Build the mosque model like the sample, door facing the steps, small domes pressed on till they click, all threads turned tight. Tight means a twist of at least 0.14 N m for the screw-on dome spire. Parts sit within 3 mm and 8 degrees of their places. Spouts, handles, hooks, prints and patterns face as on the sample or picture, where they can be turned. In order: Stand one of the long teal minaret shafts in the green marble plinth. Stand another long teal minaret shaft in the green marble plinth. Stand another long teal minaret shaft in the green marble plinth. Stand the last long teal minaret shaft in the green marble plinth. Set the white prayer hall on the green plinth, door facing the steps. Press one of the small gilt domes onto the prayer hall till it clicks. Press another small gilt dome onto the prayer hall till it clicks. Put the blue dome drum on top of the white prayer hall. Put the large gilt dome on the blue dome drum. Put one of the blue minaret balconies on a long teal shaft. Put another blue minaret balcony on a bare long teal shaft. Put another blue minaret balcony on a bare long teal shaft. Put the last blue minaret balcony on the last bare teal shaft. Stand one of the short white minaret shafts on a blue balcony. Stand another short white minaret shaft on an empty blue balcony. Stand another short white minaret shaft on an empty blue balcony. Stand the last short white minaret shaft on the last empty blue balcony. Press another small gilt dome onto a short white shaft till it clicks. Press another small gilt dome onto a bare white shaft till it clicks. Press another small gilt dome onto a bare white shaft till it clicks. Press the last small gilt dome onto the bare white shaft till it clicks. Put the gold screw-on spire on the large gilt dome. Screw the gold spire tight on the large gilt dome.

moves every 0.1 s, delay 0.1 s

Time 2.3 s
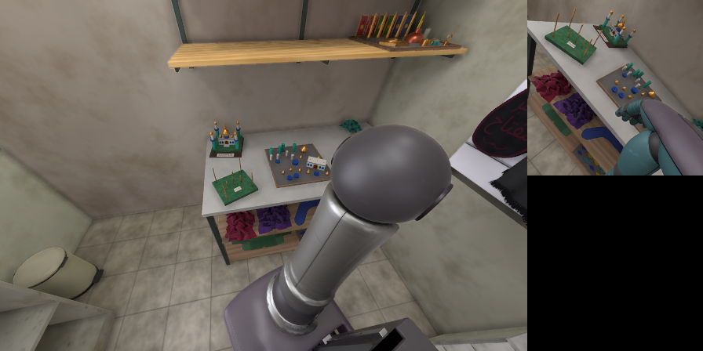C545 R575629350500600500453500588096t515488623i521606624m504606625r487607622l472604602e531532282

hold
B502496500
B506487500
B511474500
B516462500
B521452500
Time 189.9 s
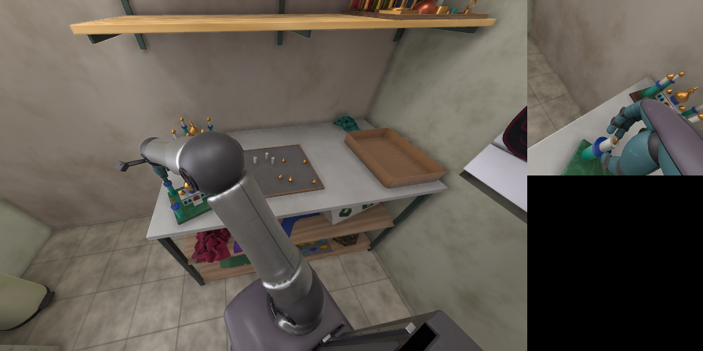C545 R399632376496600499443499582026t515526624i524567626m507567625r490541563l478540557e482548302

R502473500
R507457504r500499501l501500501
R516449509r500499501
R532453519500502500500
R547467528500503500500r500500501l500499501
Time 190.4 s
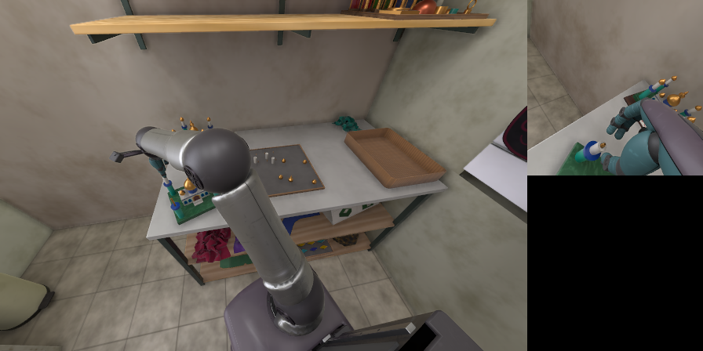C545 R401620378496600499443498582026t515526624i524567626m507567625r490540565l479540559e487544301

R557486535500504500500
R561503538500505499500
R562514539500505499500
R562520539500505499500
R562523539500505499500
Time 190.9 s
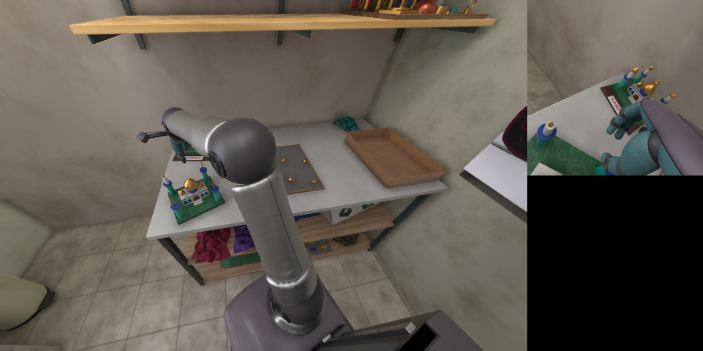C545 R423617392497600499448499585026t515526624i524567626m507567625r490540566l478539560e496542304

R562524538500505499500
R562525538500506499500
R562525538500506499500
R561526538500506499500
R561525538501505499500
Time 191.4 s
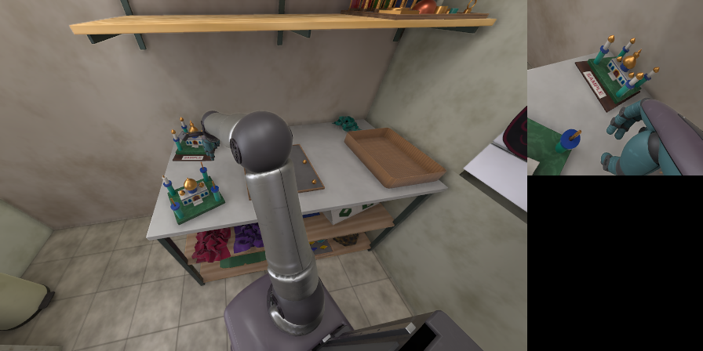C545 R447627408498600499454500589026t515526624i524567626m507567625r490540566l478539560e503544312

R561525538501505499500
R561525538501505499500
R561525537500505499500
R560525537500505500500
R556523535500505500500
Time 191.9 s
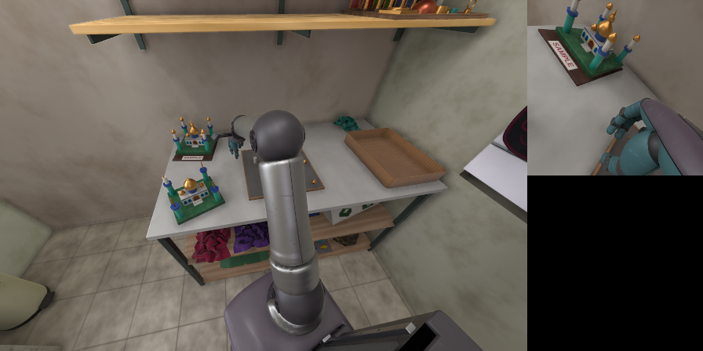C545 R471637423500600500460500592026t515526624i524567626m507567625r490540566l478539560e510549323

R551522531
R540519524
R530517518
R518511510
hold
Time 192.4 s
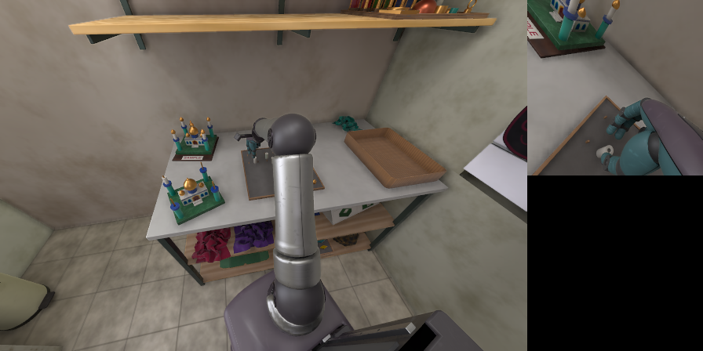C545 R488645434500600499464500593026t515526624i524567626m507567625r490540566l478539560e517556332

hold
hold
R500500499
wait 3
R499500499
hold
hold
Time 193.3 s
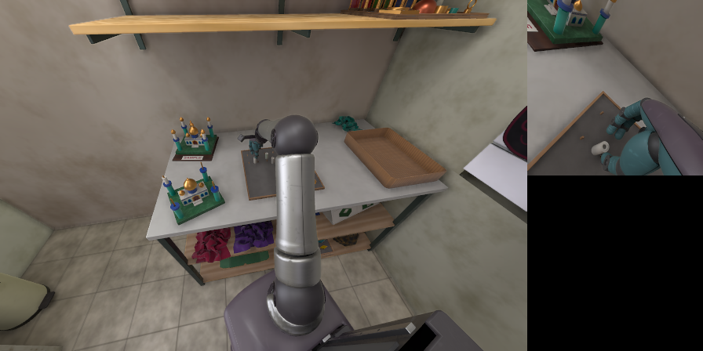C545 R489647435500600500464500593026t515526624i524567626m507567625r490540566l478539560e518556332

R500499499
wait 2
R500504499500501499500
R501510499
R501515498
R501517499
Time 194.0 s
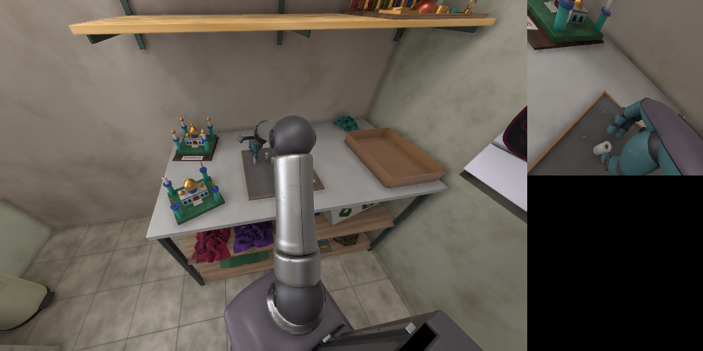C545 R489649435500600500464501593026t515526624i524567626m507567625r490540566l478539560e517557333

R501514499
R500511499
R500507499
hold
hold
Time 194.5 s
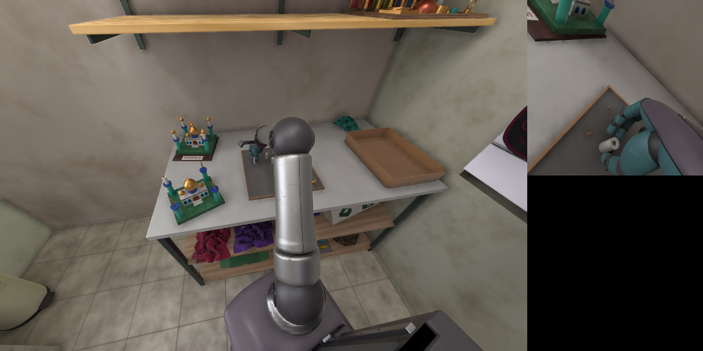C545 R489654434501600500465501593026t515526624i524567626m507567625r490540566l478539560e517558335

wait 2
Rt500505500i500494500m500495500
hold
Ri500494500m500495500
Rt499504500i500494500m500495500
Rt499504500i500494500m500495500
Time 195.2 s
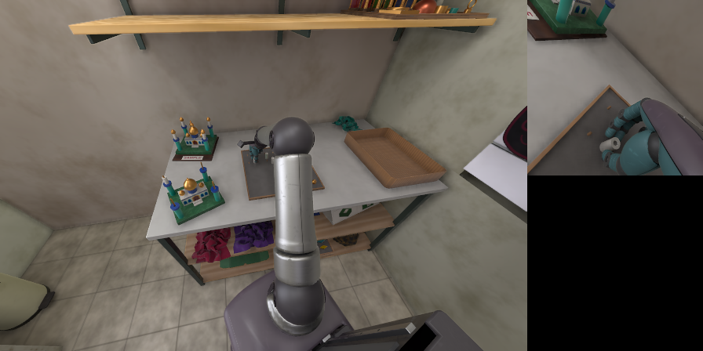C545 R489654434501600500464501593015t516531624i524560626m507562625r490540566l478539560e517558335

Rt500504500i499493500m500495500
Rt500499500i499493500
Rt501504499i499497499m499498499
Rt501510497i499496498m499497498r500500498l501501498
Rt502515496i499496497m499496498r500500497
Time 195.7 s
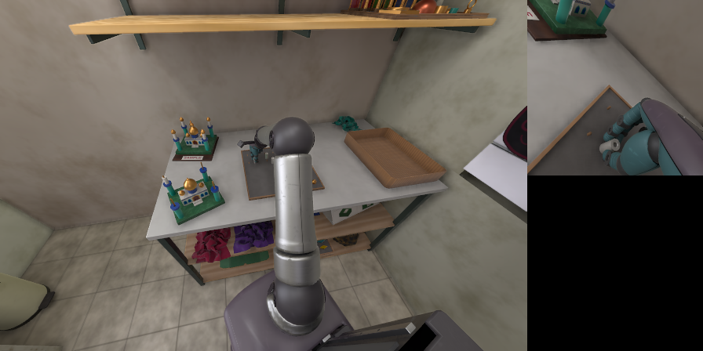C545 R489654435501600500464501593010t515531625i524554627m506558626r490540566l478539560e517558335

R500493499t502512497i500499498m500497499l501500497
R498482497r500500497l501500497
R488471491t501509498i499496498m500496498r500500497
R472465481501499500500r500500497l500500498
R457465472501498500500t500508497m500495497r500500497l500500498
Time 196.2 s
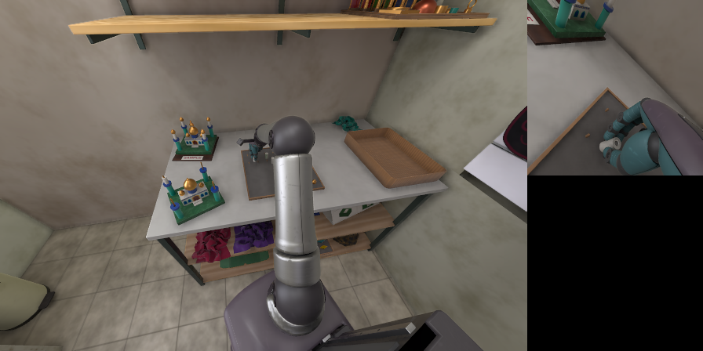C545 R487648433500600500465501594008t515534624i524556626m506559626r490540562l479540556e515555331

R447466466500497500500
R444467463t500509497i498495498r500501497l500501498
R442468462500497500500l500501498
R442468461500497500500
R442469461t501510497r499501498l500501498
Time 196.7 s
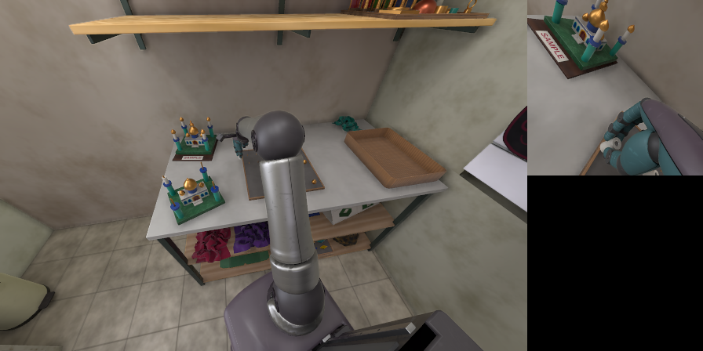C545 R469636422501600500462500592008t515534624i524555626m506559625r490541558l479540553e507548321

R442468461500497500500i499495498
R442469462500497500500
R444470463499497501500t501511497m500495498r500502499
R448473466
R457479471500498500500
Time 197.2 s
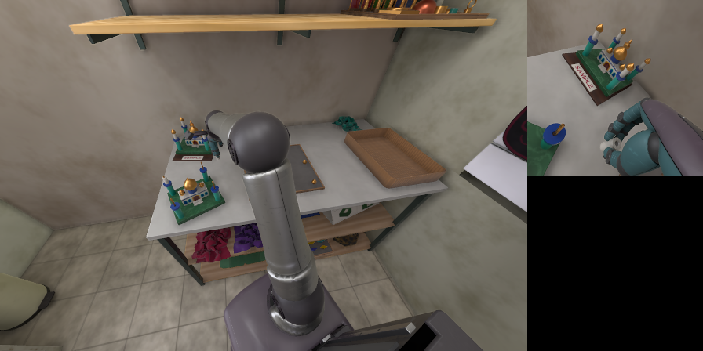C545 R443623405500600500458500591008t515534624i524555625m506559625r490542556l478541551e498543307

R466488477500499500500i499494498m499494498
R477496484
R488499491t500512496
R495500496
hold
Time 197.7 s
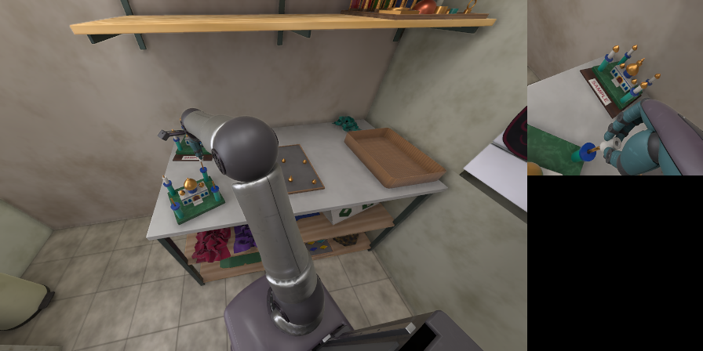C545 R432620398500600500457500590008t515534624i524555625m506559625r490543556l478541551e495543304

hold
hold
Rt501511497m500493497
hold
R502499500
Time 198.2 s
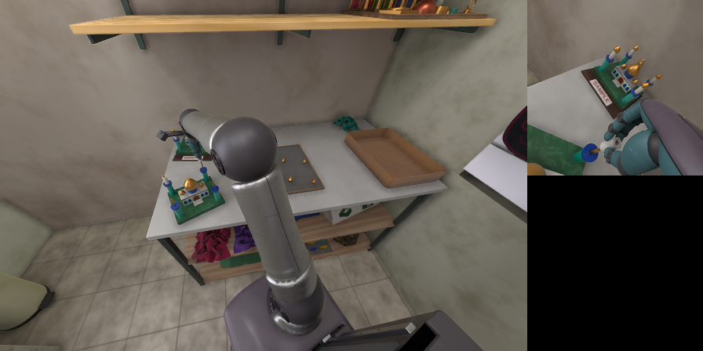C545 R431620398500600500457500590007t514534624i524555625m506559626r490543556l478541551e494543304

hold
hold
hold
R501500498504500497500
R500503497507500494500
R499505496507500494500
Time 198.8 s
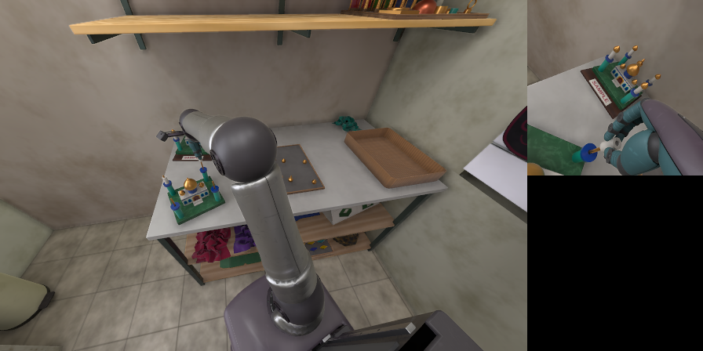C545 R431620398503600503457499590007t514534624i524555625m506559626r490543556l478541551e493543303

R500507497
R501509499
R501511500
R501514500
R501516499
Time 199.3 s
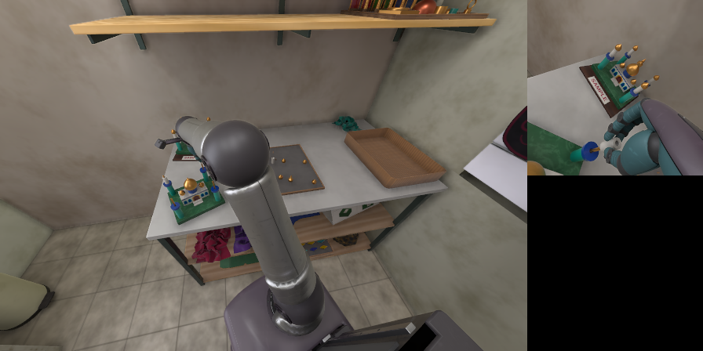C545 R431624397506600506457497590007t514534624i524555625m506559626r490543556l478541551e491543302

R502517499
R502516499
R502515500
R501513500
R501510500
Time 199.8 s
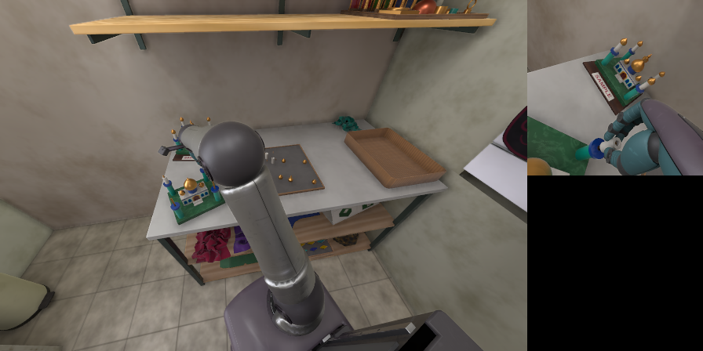C545 R431630397506600506457497590007t514534624i524555625m506559626r490543556l478541551e490544303

R501507500
hold
hold
hold
hold
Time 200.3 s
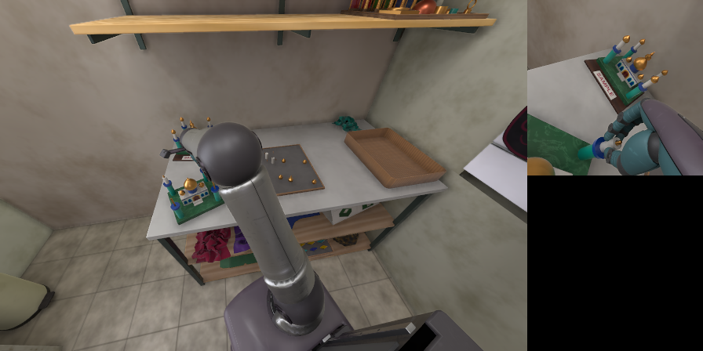C545 R431633397506600507457497590007t514534624i524555625m506559626r490543556l478541551e488545304

Rt500506498i499497499m500496498
Rt500499500i500499500m500499500
Rt500498500i500502500m500502500
Rt500496500i500504500m500505500
Rt500492500i500513500m500509500r500499502l500499501
Rt501493500i500512500m500507500r500496503l501497503
Rt501497500i500508500r500499505l501498505
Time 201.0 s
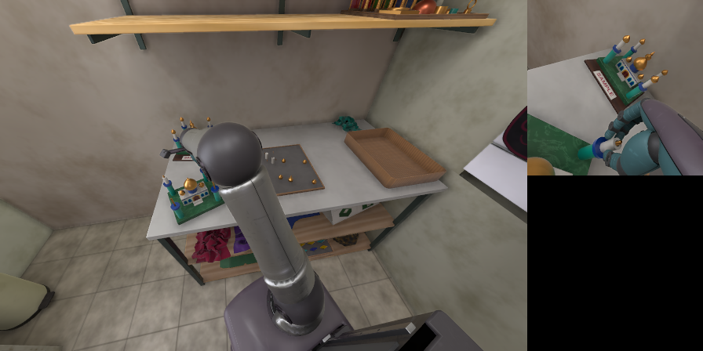C545 R431633397506600506457497590021t514528624i524563626m506565626r490542557l478541551e488545304

Ri499502500r500499504
R501493499m500499500r500501505
R501482499i500499500r500499505l500501503
R509476504l500500504
R524478514r500500502l500500502
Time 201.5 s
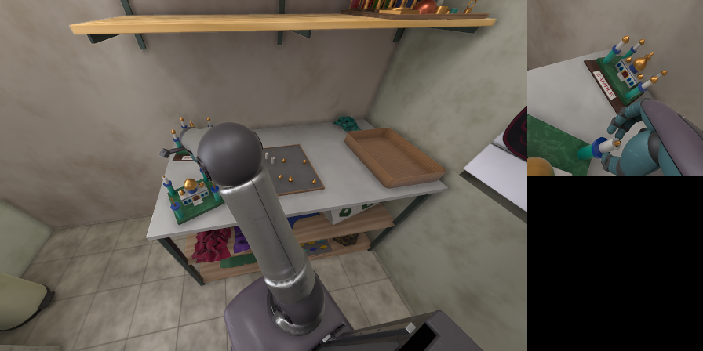C545 R431630397506600506457497590026t515526624i524567626m506567626r490540564l479540557e490544303

R540489524r500500501l500500501
R551501531499501501500l500500501
R557510535498501502500
R560514536498501502500
R561516537498501502500
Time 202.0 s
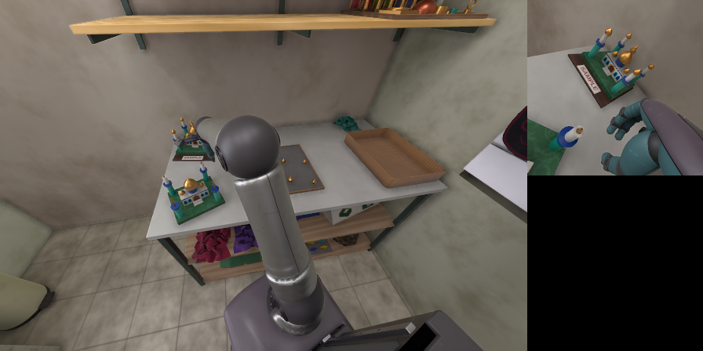C545 R447628408505600505457498590025t515526624i524567626m506567626r490540566l478539560e499544310

R561516537499501502500
R561517537499502502500
R561517537499502502500
R561517537498502502500
R561517537
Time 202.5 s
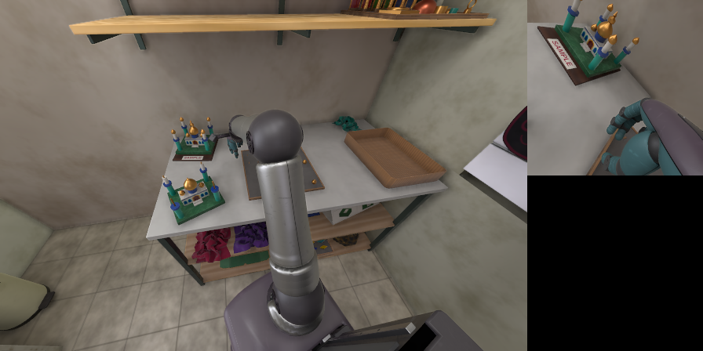C545 R471635422503600503459499591025t515526624i524567626m506567626r490540566l478539560e510548321

R560516536499501502500
R560516536499501502500
R557516534499501502500
R552515531
R543514526499501501500
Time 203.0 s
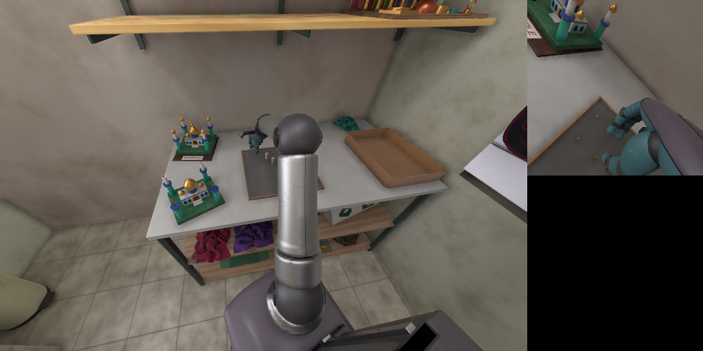C545 R492641436501600501461500592025t515526624i524567626m506567626r490540566l478539560e520555331

R533513519
R523511513
hold
hold
hold
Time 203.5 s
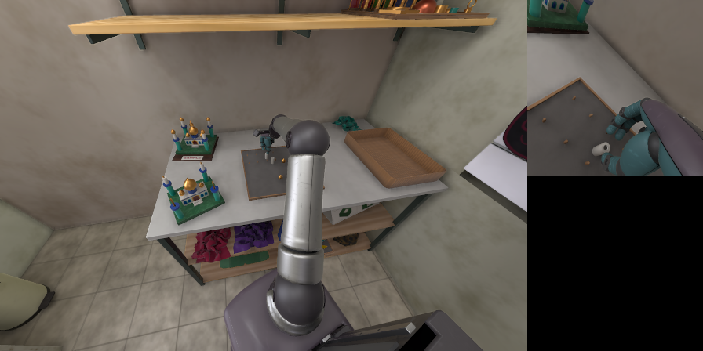C545 R505646444500600499461500592025t515526624i524567626m506567626r490540566l478539560e527562338

hold
hold
hold
R499499499
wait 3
R500504498
R500510498
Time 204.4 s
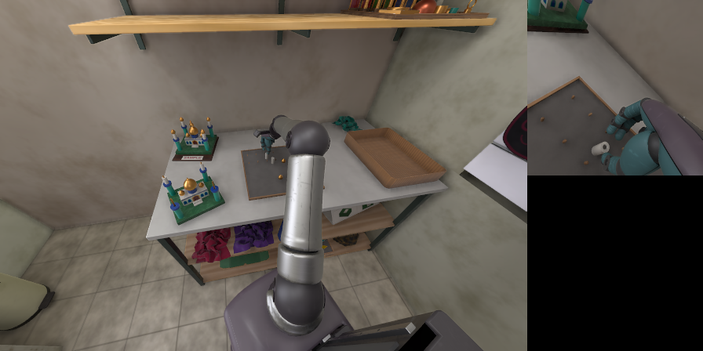C545 R505647444500600500461500592025t515526624i524567626m506567626r490540566l478539560e527562338

R500515498
R500517499
R500515499
R500512499
R500507499
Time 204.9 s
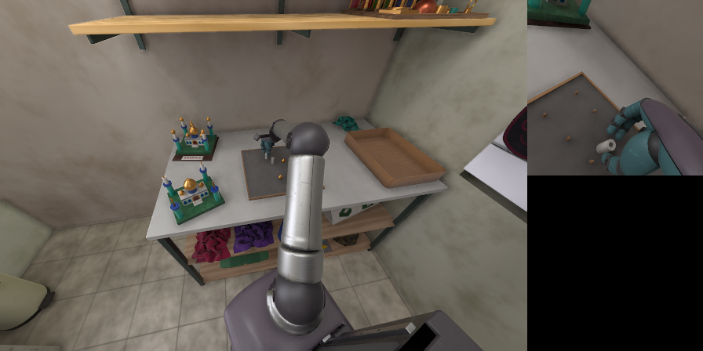C545 R505652444500600500461500592025t515526624i524567626m506567626r490540566l478539560e528564340

hold
hold
hold
Rt500504500i500494500m500494500
hold
Rt500504500i500494499m500494499
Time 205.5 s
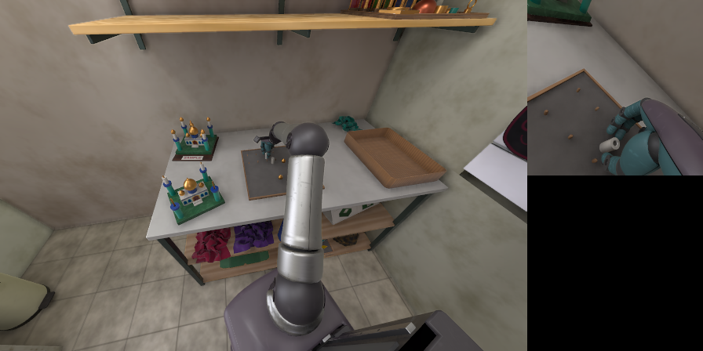C545 R505654444500600500461500592021t515528624i524564626m506564626r490540566l478539560e528564340

Rt500504500i500494499m500494499
Rt500504500i500495500m501495500
Rt500504500m501496500
Rt500499500i500496500m500501500
Rt500503499i499499499m500498499
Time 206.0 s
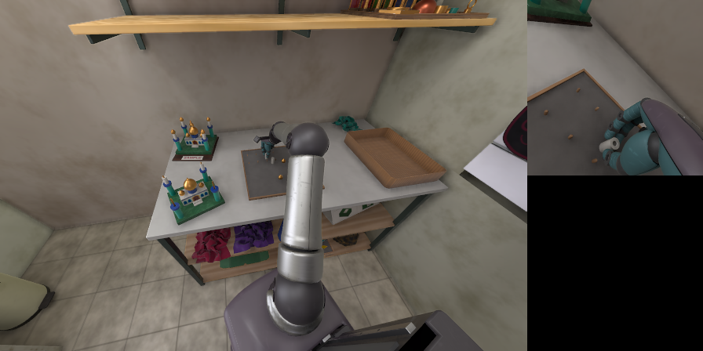C545 R505654444500600500461500592011t515532625i524557626m507558626r490540566l478539560e528564340

Rt501508498i499497499m499496498r500500499l501500499
Rt501511497m500494498r500500497l501500497
R500497498i499496499
R498488497r500500497l501500497
R495478493r500500497l501500498
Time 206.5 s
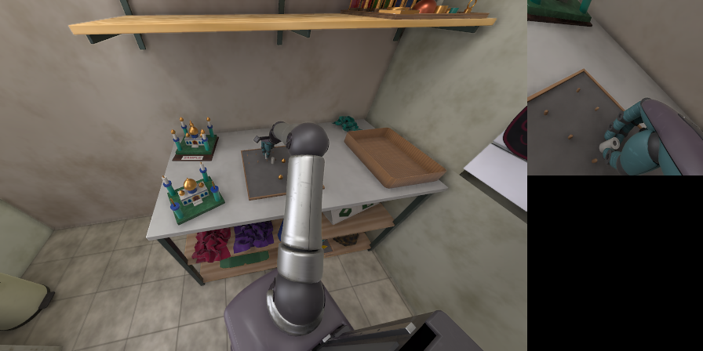C545 R505654444500600500461500592009t515533624i524557625m507557625r490540564l479539557e528564340

R485471479l501500498
R475470464r500500497l500500498
R466472451
R461474445r500500497l500500498
R459476442500501500500
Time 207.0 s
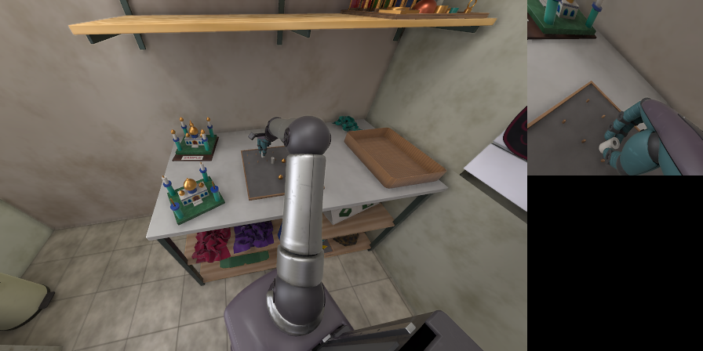C545 R498644435500600500461500592009t515533624i524557625m507557626r490540560l479539554e524555331

R458476441t501510497i499495498m499494497r500501498l500501498
R459477441t501511497m499493497
R458477441t501512497i499494498
R459477442t501513496r499501499l500501499
R458477441
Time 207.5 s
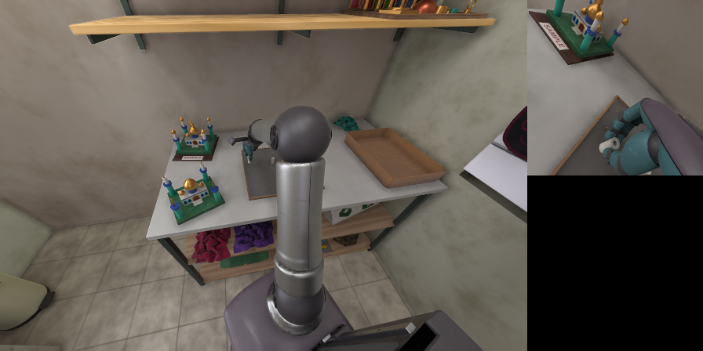C545 R480634410500600500462500593008t515533624i524556625m506557625r491541557l479540552e515540308

R459477441r499501499l500501499
R459477441t500511497i499495498r500502499
R459477442500501500500t500512497i499494498
R460477443
R462479447t501510497i499496498
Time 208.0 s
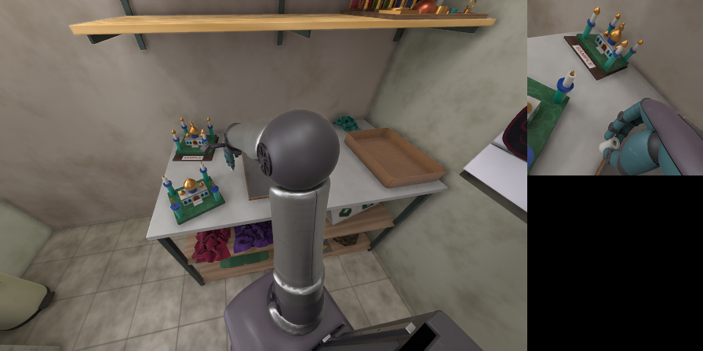C545 R463625387500600501463500593008t515533624i524556625m506557625r490543556l478542551e512535289

R467481452t501512496i498495498
R473487461
R480492470
R488497481
R494499490499500500500
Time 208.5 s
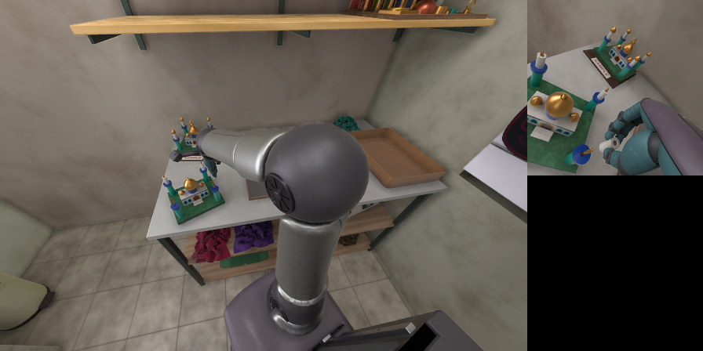C545 R451619370500600501463499593008t515533624i524556625m506557625r490543556l478542551e515533281

hold
hold
Rt501508498i499496499m500495498
hold
hold
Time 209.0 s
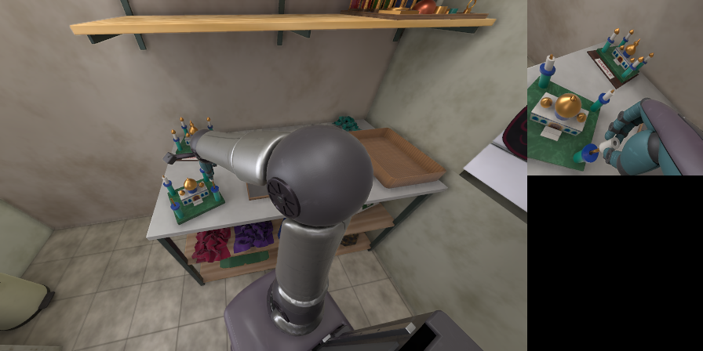C545 R450619369500600500463500593009t515533624i524557625m506557626r490543556l478542551e515533281

hold
R502500500
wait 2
R502501500501500501500
R502503499502500501500
R502505499
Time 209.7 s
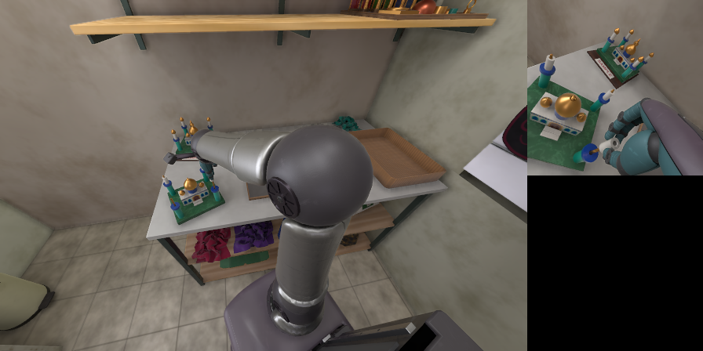C545 R450620369500600500463500593009t515533624i523556625m506557626r490543556l478542551e515533281

R501507499502500500500
R501509500
R501511500
R501514500
R501516500
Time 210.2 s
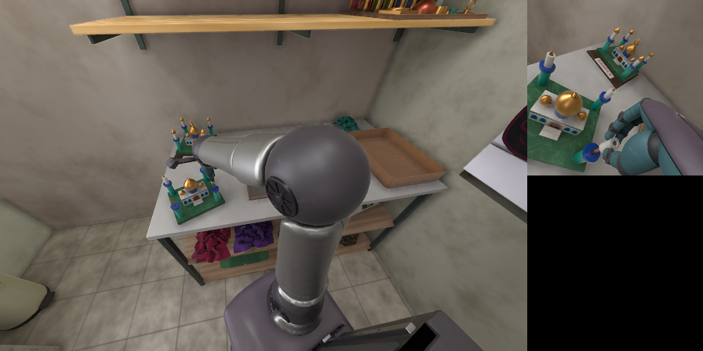C545 R450623369500600502463498593009t515533624i523556625m506557626r490543556l478542551e514533281

R501517500
R501517499
R501515499
R501513499
R501509500
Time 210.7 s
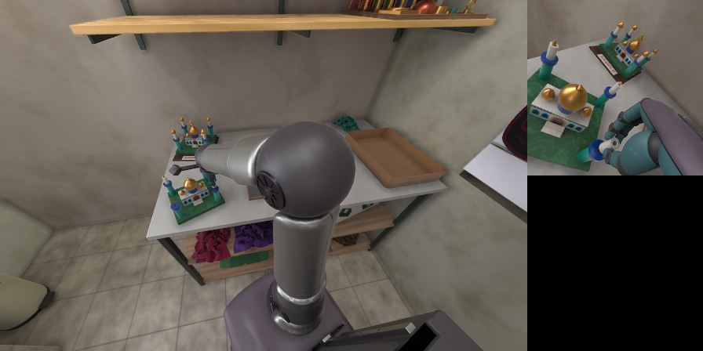C545 R450630369500600502463498593009t515533625i523556625m506557626r490543556l478542551e511534284

R501507500t499509497i500497499m499494497
hold
hold
hold
Rt500507498i499498499m500496498
